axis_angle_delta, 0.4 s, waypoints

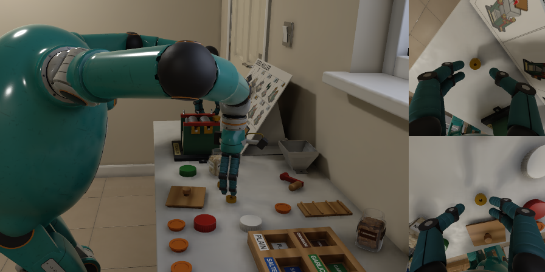R 375 -352 866, 0 0 -100, -67 -74 0, 44, tips 0 -31 145, 12 30 147, -12 30 146. L 621 230 872, 0 0 -100, 41 -91 0, 45, tips 0 32 145, 12 -31 147, -12 -30 147. Base. Camera -103 -1102 1284, 45 84 -32, 89 -46 2

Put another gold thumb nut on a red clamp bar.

right position: -0.3 -0.7 -0.4; rotation: -0.86 0.35 -0.38 0.1; gripper: 4.4; thumb: 0.0 0.0 0.0; index: 0.0 0.0 0.0; middle: 0.0 0.0 0.0
left position: 0.0 0.1 0.0; rotation: 0.20 0.90 -0.38 0.4; thumb: 0.0 0.0 0.0; index: 0.0 0.0 0.0; middle: 0.0 0.0 0.0
base: 0.0 0.0 0.0
